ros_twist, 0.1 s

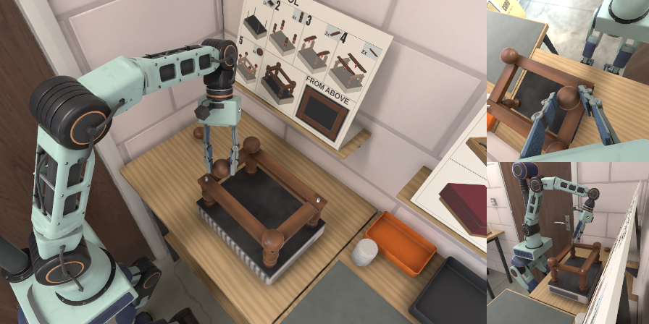R 443 -57 239, -31 -32 -90, -61 79 -7, 50. Base. Camera 130 -486 924, 42 46 -79, 73 -68 -1

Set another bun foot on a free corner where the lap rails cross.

twist: {linear: {x: 0.047, y: -0.168, z: -0.019}, angular: {x: -0.23, y: 0.19, z: 1.18}}
gripper: {position: 0.040}
cmd_vel: {linear: {x: 0.000, y: 0.000}, angular: {z: 0.00}}
